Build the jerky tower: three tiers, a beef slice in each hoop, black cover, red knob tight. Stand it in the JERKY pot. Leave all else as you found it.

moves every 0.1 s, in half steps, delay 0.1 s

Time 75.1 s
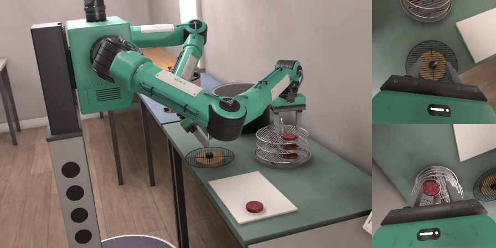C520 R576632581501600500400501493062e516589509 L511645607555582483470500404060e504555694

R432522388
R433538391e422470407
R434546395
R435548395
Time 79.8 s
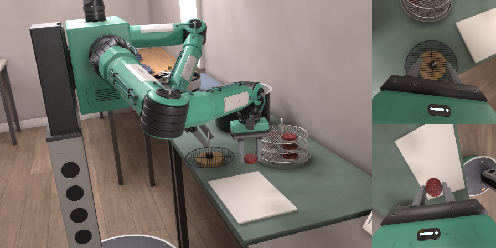C520 R541634551500600500400500493042e486574477 L511645607555582484471501404060e504555694

R536480629e598584590
R542494632e599574602
R544496631
R542498630
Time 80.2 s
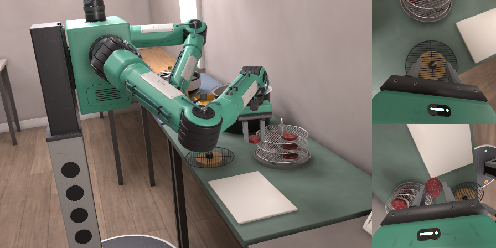C520 R550632579500600500400500492042e506590498 L511646607555582484471501404060e504555694

R542498630
R542498630
R545498627e568500617
R555498618e562480610
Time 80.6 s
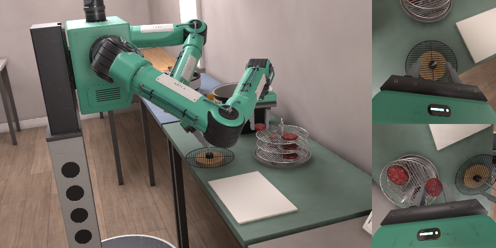C520 R559632606500600499400500492042e521595524 L511645607555582483471501404060e504555694

R564498597e548480599
R566498555
R557498514
R534498495
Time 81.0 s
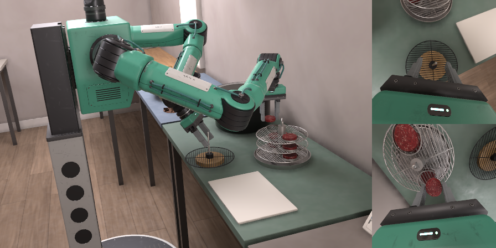C520 R573632620500600499400499492042e529592539 L511645607555582483471500404060e504555694

hold
hold
hold
R498498501
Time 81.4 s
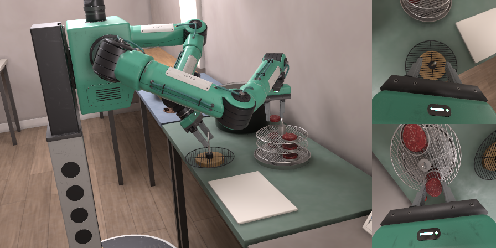C520 R574632619500600500400500492042e529591539 L511645607555582483471501404060e504555694

hold
hold
hold
L498508499500518500490
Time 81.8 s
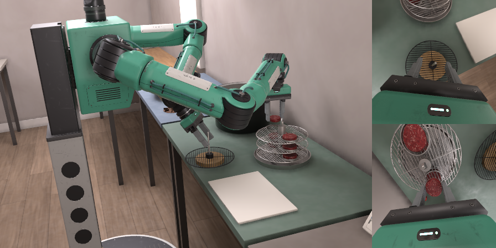C520 R574632619500600500400500492042e529591539 L511645607555582483471501404060e504555694

R498500501 L499520496500536500500
R498512501 L499536498498546501500
R496524499 L499546498498546501500
R495528497 L498546499500532500500
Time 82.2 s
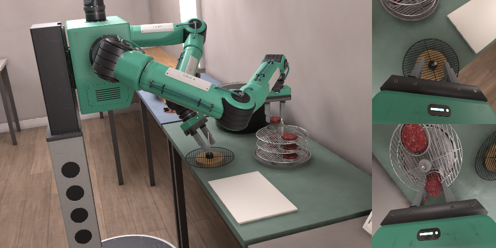C520 R574635619500600500400500492042e528593538 L512653606548582468444500417050e504555698

R497524497 L498540499
R498514499 L496524499
R496504501500502500516 L498506501498500501460
L497498503498500501460
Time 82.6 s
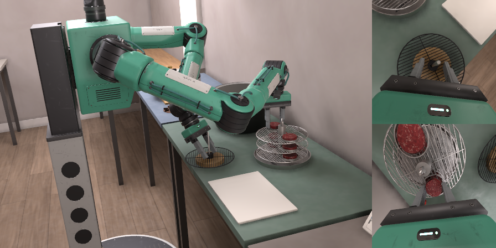C520 R574639618500600500400500493050e527594538 L512658606545582465439500421050e504559699

L497498503500500500460
hold
L498498501500500500460
L498498501500500500472
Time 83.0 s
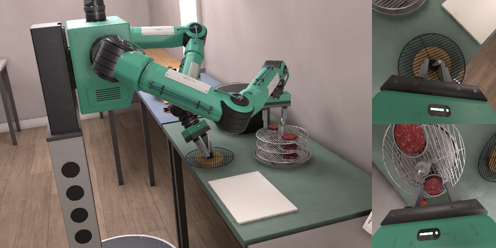C520 R574639618500600500400500493058e527594538 L512658606545582465439500421027e504559699

R498492501 L498494501
R502472499 L498474501
R512452497500506500492 L498446501
R542440485500522500500 L501414502
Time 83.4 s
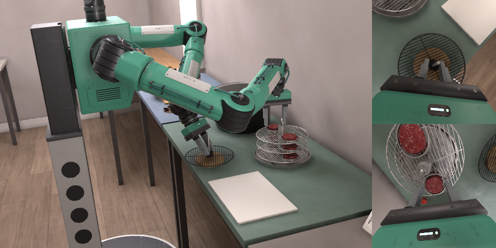C520 R575634618500600500400500495057e528592538 L512653606545582465439500421027e504554699

R572444469500540500500 L499390502
R589452446500552500500 L500374500
R586466426500556500500 L508376500499498498500
R573480407499556498500 L545400497499490498500
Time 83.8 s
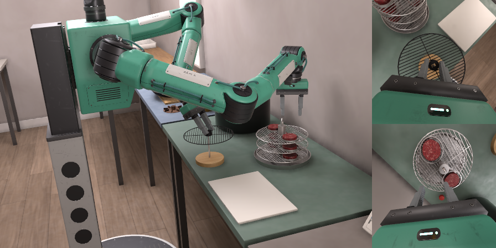C520 R593624607499600500404499529050e531586539 L512629606546582466439500420027e501532701

R561490393499554498500 L587426494500484500500
R556496388499554498500e495482464 L612446494500480500500
R553498387499554498500 L621454495499480498500
R549498396499550498500 L623466495499480498500
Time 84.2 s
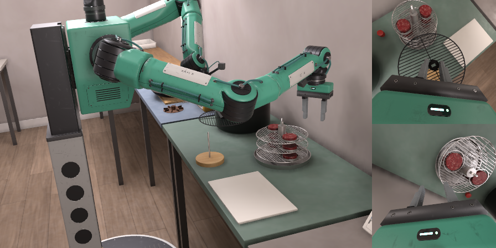C520 R606623584500600500423500564050e530582531 L534616605550582472450500413027e499521699

R544498406500546500500 L623480495499478498500
R533496427498536501500 L623498495499478498500
R522496451498524499500 L621516495499480498500
R509498477499510498500 L617524496499480498500
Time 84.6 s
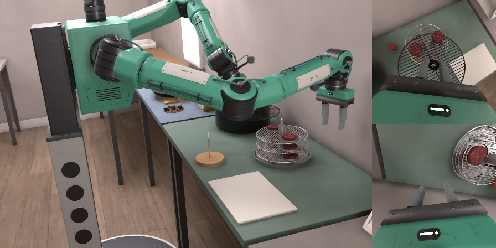C520 R614623568500600500443500582050e530580529 L561615603553582480464500407027e501526691

L607526497499482498500
L580520496499486498500e514568467
L549514500499490498500e512564482
R497496503 L521508503
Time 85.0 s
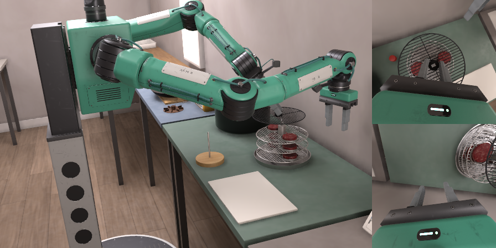C520 R615624567500600500444500583050e529580529 L579620602556582485475500403027e504538685

L505502503
L496498501500500500500
R496496501
hold
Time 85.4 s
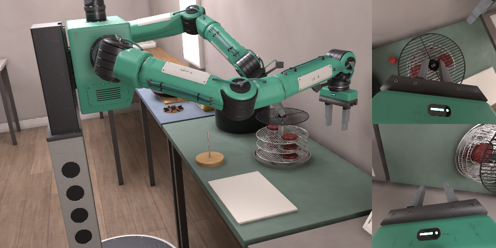C520 R615623567500600500444500583050e529580529 L580620602556582486475500403027e504540685

hold
hold
L496502501500504500500
L496506501500508500500
L496508501
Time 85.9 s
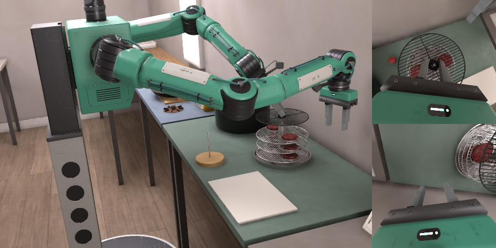C520 R615623567500600500444500583050e530580529 L580621602555582485473500404027e504540685

L496508501500504500500
L496508501
L498506501
hold
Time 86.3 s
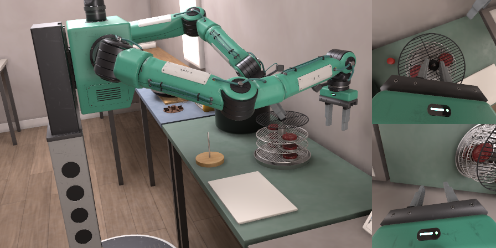C520 R615623567500600500444500583050e530580529 L580624602555582483471500404027e504542685

L497500503
hold
hold
L496496501
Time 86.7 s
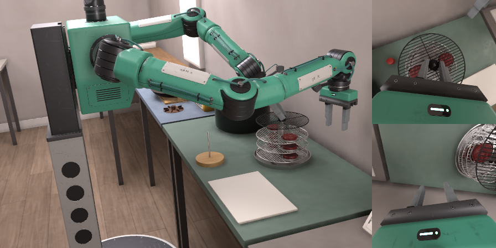C520 R615623567500600500444500583050e530580529 L580624602555582483471500404027e504542685

hold
hold
L494496502
hold
L496496501
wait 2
L496510501
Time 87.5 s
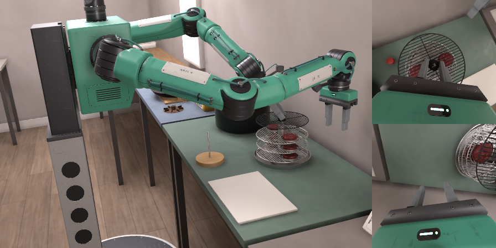C520 R615623567500600500444500583050e529580529 L580624602555582483471500404027e504542685

L496522501
L496526501
L494518502
L494508502
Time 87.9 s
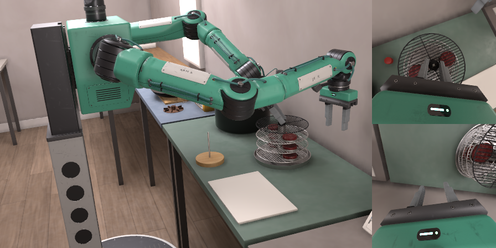C520 R615623567500600500444500583050e529580529 L580629602555582484471500404027e505546684

L496502501500500500519
hold
L496498501
hold
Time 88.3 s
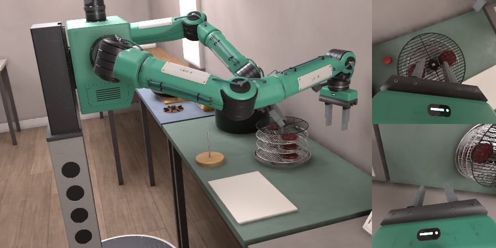C520 R615623567500600500444500583050e529580529 L580629602555582484471500404046e505546684

R495498505 L495494503
R490496525 L479478507
R484494550 L460464514499500498514
R476490581 L430460535499498498500e491446546
R469490603 L407468555500494500500
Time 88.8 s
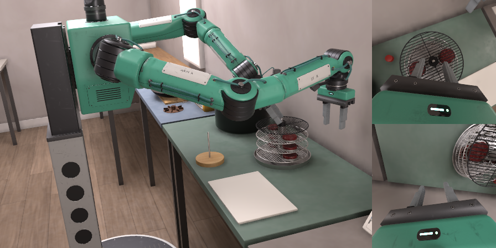C520 R613623574500600500444500583050e530581532 L574625604555582483471500404060e504538690

R464490617 L394480569500492500500
R465490621e516504562 L390494576501492502500
R466490623e518498568 L386500579501490502500
R465490621 L384500578501490502500
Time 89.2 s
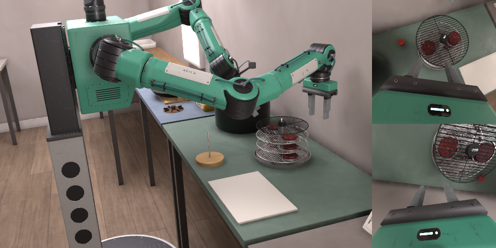C520 R606622598500600500444500583050e533583543 L552622618556582486476500403060e500530706

R463494621 L384500578500490500500
R465502619500500500500 L386500579500490500500
R467526612 L386500579501490502500
R469554603 L386500577501490502500
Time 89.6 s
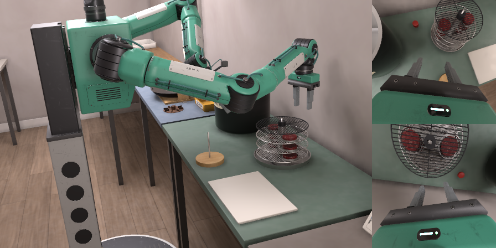C520 R599622623500600500444500583050e534585559 L528622634557581490483500401060e494528721

R475582585 L391500574502492501500
R477596570 L398500570502492499500
R480598559500500500500 L421500554500492500500
R483590554e484524558 L445502535
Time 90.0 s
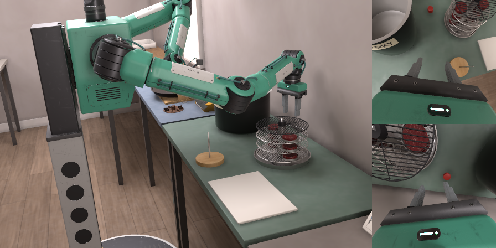C520 R594640641500600500444500583050e531592573 L507621649558581493489500401060e489529731

R486568543e488514549 L472502518
R491544527
R495520512
hold
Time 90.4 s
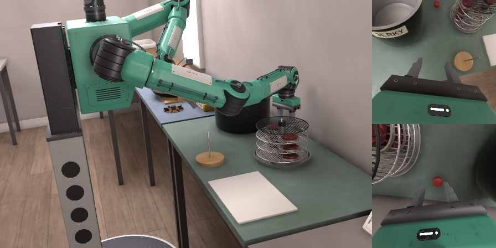C520 R591653649499600500444500583050e529595579 L502622653557582494490499400060e488529733

hold
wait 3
R498498499
R497498497 L499500498
hold
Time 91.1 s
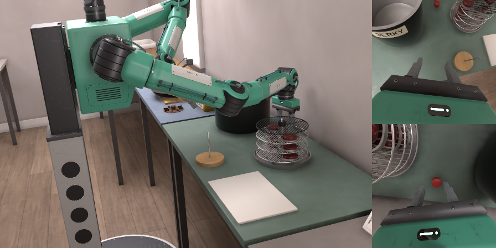C520 R591653649500600500444500583050e529595579 L502622653557582494490500400060e488529733

hold
hold
R500520506
R500544515
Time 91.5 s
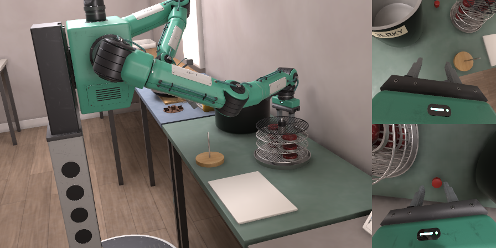C520 R591654649500600500444500583050e529595580 L502622653557582494490500400060e489529733

R497552513
R497544505499500498460
R498526499499500498460
R498508499500500500460
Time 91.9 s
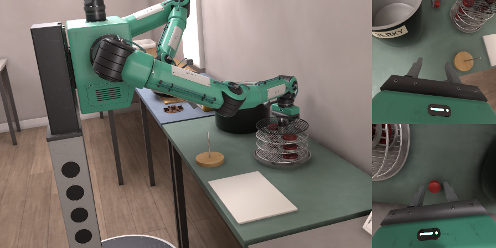C520 R592664651500600500444500583033e527598585 L502622653557582494490500400060e489529733

R499498498500500500490
R498494499500500500490
R498472499500500500490
R498442499
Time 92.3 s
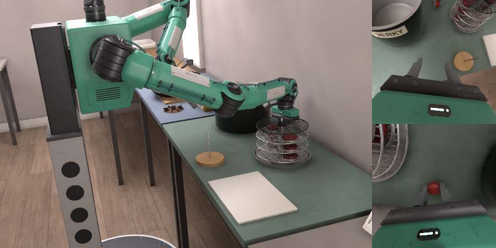C520 R592664651500600500444500583030e527597584 L502622653557582494490500400060e489529733

R499406496502496499500
R496384493502484499500e524460473
R493392479500450500500e525456462
R487410466500414500500
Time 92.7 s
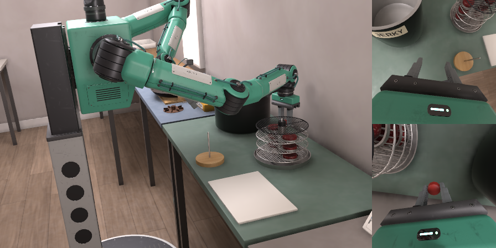C520 R591644650501600500436500577030e531590577 L502622653557582494490500400060e488529733

R485430456501394502500
R484438455501390502500
R485442456500390500500
R485444456500390500500
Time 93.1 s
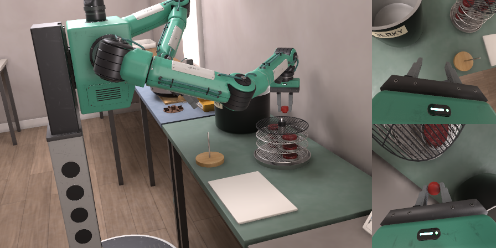C520 R589629641500600501401500512030e534585564 L502622653557582494490500400060e488529733

R485444456498388501500e510462452
R484448455498388501500
R484458453501390502500
R483470449501390502500
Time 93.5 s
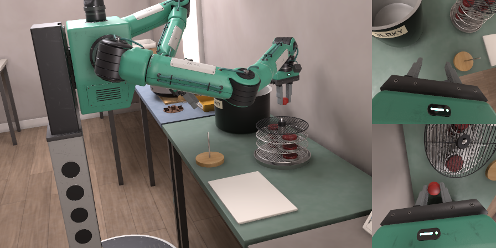C520 R586619632500600500423500436030e536578552 L502622653557582494490500400060e488529733

R482482447500390500500
R481492443500390500500
R480506439501388502500
R480514437501388502500e486490438
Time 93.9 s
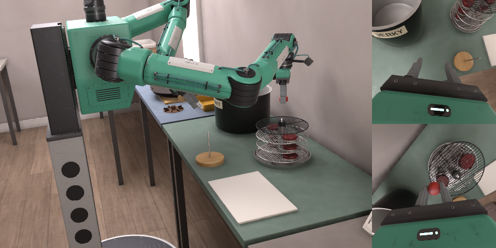C520 R583616622500600500483500402030e535576543 L502622653557582494490500400060e488529733

R478520440500394500500
R481518443500402500500
R485516456500422500500
R489508472500448500500
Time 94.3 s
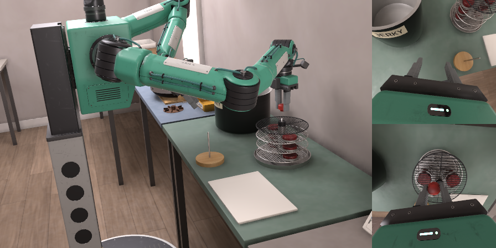C520 R579620607500600500562500422030e530575527 L502622652557582494490500400060e488529733

R492502486500474500500
hold
R498498501
hold
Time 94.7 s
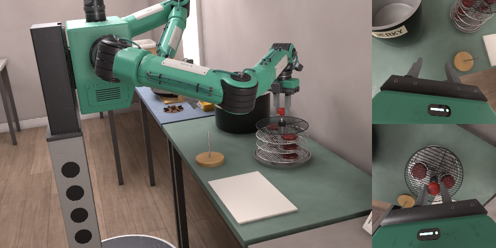C520 R578621605500600500575500433030e529575525 L502622653557582494490500400060e488529733

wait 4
R497498503
hold
hold
hold
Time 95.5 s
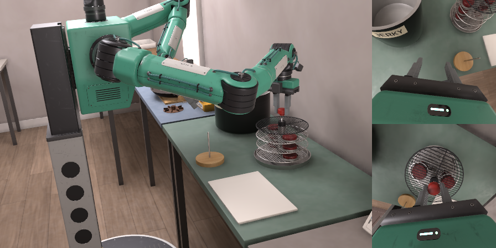C520 R578621605500600500574500433030e529575525 L502622652557582494490500400060e488529733

R499500502
R499504502
R498508501
R496508501
R496508501
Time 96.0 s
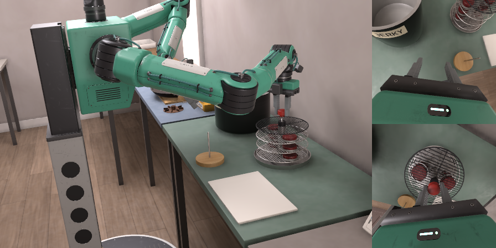C520 R578623605500600500574500433030e529576525 L502622652557582494490500400060e488529733

R496508501500498500500
R498510501
R498510501
R499510502
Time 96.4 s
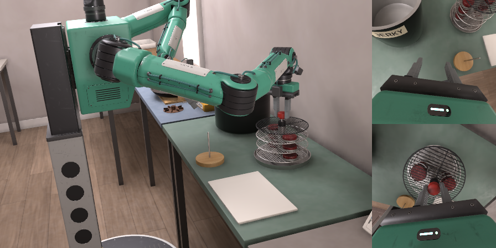C520 R578626605500600500575500434030e529577525 L502622652557582494490500400060e488529733

R499508502
R499508502
R497510503
R497512503
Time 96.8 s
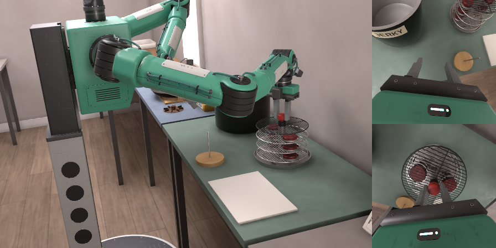C520 R578627605500600500575500434030e529578526 L502622652557582494490500400060e488529733

R499498502
hold
hold
hold
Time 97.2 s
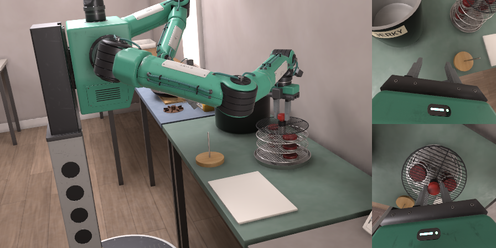C520 R578627605500600500575500434030e529578526 L502622652557582494490500400060e488529733

hold
hold
R497498503500546500500
R497498503500594500500
R497498503498614499500
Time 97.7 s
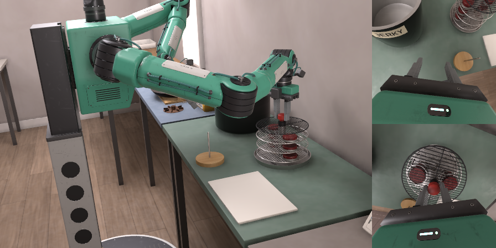C520 R578627605500600500559501419030e529578526 L502622652557582494490500400060e488529733

R497498503498614501500
R497498503498614501500
R497498503498610501500
R499498502498584501500e503506510
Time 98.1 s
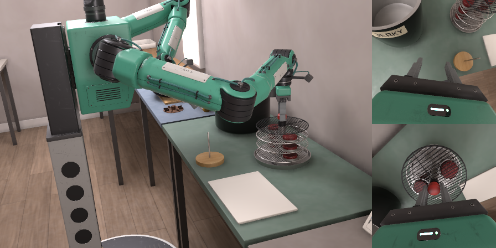C520 R578627605500600501471500404030e528583527 L502622652557582494490500400060e488529733

R499498502498554501500
R498498501498540501500
R496498501498538501500
R496498501498538501500
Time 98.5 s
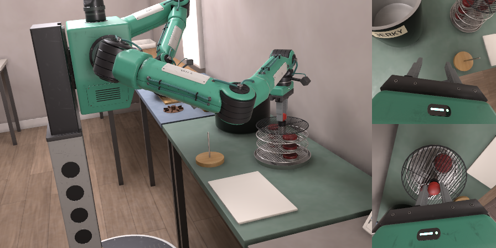C520 R578627605500600501442500418030e528583527 L502622652557582494490500400060e488529733

R496498501498542501500
R496498501498568501500
R496498501498596501500
R496498501497612503500
